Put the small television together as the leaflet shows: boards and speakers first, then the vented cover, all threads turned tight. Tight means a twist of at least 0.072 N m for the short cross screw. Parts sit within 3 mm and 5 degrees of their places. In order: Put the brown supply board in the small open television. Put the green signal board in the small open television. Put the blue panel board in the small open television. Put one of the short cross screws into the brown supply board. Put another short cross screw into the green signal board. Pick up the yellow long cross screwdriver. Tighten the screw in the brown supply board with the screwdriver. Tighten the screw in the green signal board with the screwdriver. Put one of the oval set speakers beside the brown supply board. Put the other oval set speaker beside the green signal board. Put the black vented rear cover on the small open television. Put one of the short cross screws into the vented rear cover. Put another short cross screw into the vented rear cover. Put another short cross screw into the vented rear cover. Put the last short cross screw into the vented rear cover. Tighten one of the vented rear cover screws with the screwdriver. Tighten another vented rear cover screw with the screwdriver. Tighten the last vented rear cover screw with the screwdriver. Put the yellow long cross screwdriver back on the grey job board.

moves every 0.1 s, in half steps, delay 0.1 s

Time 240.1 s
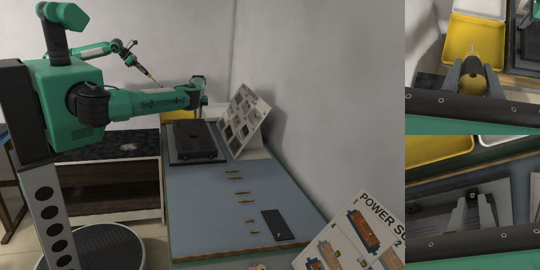C526 R494654619501600500599499511018e484593526 L411599660570571513517501401033e283582646

R528472411
R539486383
R541494374500498503500
R541498371
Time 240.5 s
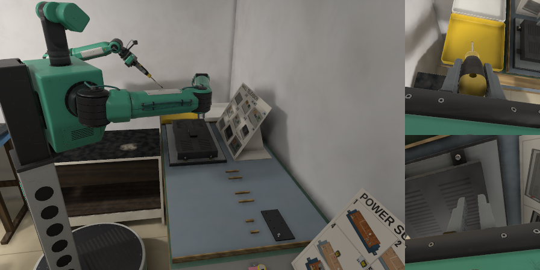C526 R500649601501600500599499511018e495589511 L412599660570571512517501401033e283582646

R541500371
R541500371
R541500371
R541500368499498501500
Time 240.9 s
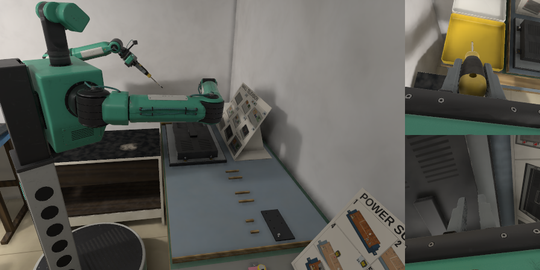C526 R510649572500600500599500512018e507589478 L411599660570571512517501401033e283582646

R542500370
R542502370
R542500370
R541500371499498499500
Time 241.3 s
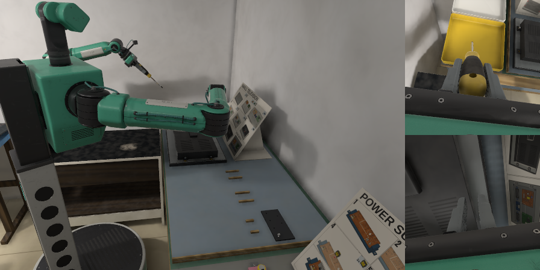C526 R517650548500600500599500513018e509589459 L411599660570571513517501401033e283582646

R540498373
R540500373e478486395
R541500371499500501503
R541498371499498501500
